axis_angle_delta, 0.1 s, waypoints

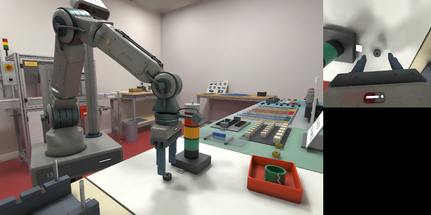R 534 199 48, 0 0 -100, 48 -87 0, 65. Camera 903 -82 286, -80 57 -16, 58 81 -1

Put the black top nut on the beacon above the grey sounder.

position: 0.0 0.0 -0.3; rotation: 0.28 -0.62 0.73 0.5; gripper: 4.0
